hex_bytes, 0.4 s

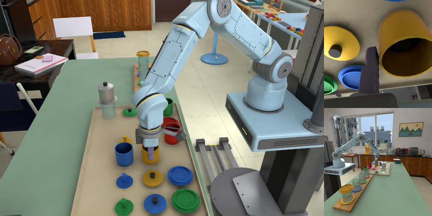R -36 555 598, -1 100 0, -9 0 100, 72. Base. Camera 1428, 0 54 84, 100 0 0

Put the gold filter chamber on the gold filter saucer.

8008008008008008009AC800800800
